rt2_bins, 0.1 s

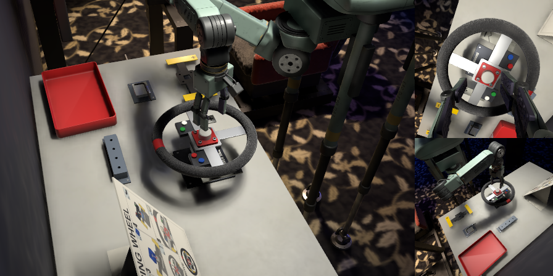R 556 195 1045, -1 0 -100, 91 42 -1, 64. Base. Camera 883 1000 1844, -26 -65 -71, -94 33 4

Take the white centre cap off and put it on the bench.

0 130 127 128 128 128 128 119 128 128 128
